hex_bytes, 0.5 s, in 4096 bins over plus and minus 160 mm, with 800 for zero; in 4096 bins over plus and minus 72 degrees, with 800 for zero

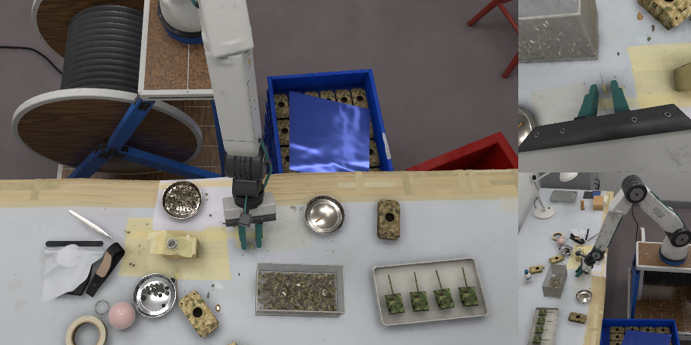R 1 1119 269, 5 81 -58, -99 -5 -16, 24. Camera 1136, 2 93 37, 100 -2 0

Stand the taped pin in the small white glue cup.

800804809800800800FFF
